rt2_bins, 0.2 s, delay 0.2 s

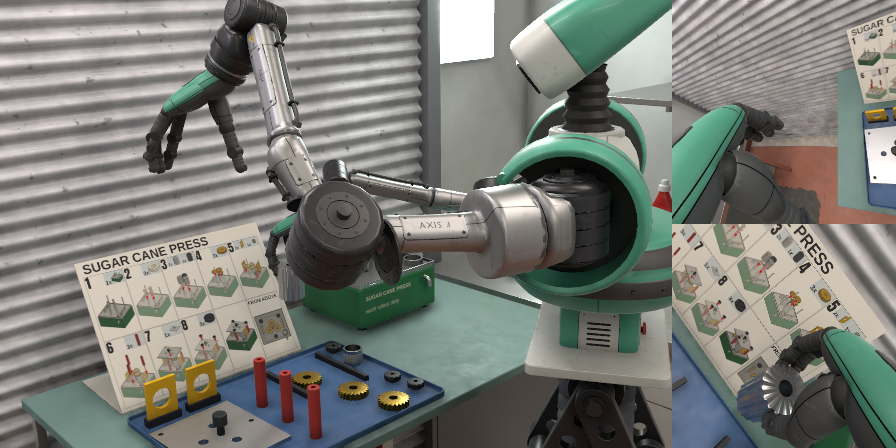R 585 -270 206, 0 0 -100, 99 -13 0, 43, tips 14 17 124, 24 76 125, 6 75 125, -10 42 56, -22 42 51. L 506 207 525, 0 0 -100, -100 0 0, 96, tips 15 12 123, 21 -106 124, 4 -106 125, -13 -107 122, -28 -104 102. Base. Camera -48 1209 739, 33 -91 -26, -94 -33 -4

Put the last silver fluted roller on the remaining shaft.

0 119 95 144 128 128 108 178 128 128 128 128 128 128 128 128 128 128 128 128 128 128 128 128 128 128 128 128 128 0 128 128 128 128 128 128 128 128 128 128 128 128 128 128 128 128 128 128
